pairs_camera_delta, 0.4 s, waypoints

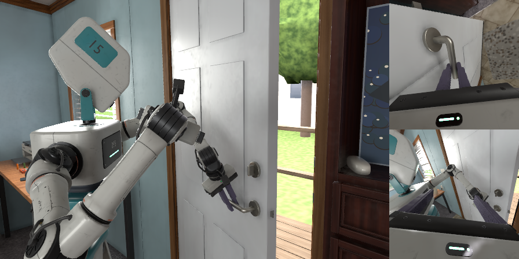R -60 -6 808, -4 2 100, 93 37 3, 128. L 151 300 1156, 41 79 45, -77 56 -30, 18. Camera 1410, -3 -99 -15

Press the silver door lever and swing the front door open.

R: position x=-1 y=+0 z=+0 | L: position x=-86 y=+3 z=-25 rotation rx=+9.7 ry=+1.4 rz=+1.4 grip=-18
